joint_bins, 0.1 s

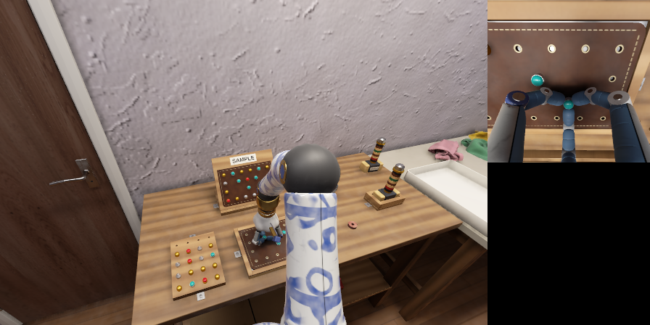R joints 21 33 7 110 -7 37 -68, 482 -113 21, -1 -1 -100, 52 86 -1, 15, tips 0 -15 132, 13 7 132, -14 8 132. Torso joints 538. Base. Camera 24 123 730, 78 -26 -57, -32 -95 0

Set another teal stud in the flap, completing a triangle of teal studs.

128 127 128 128 128 129 128 43 128 127 128 129 129 128 127 129 128 128 128 128 128
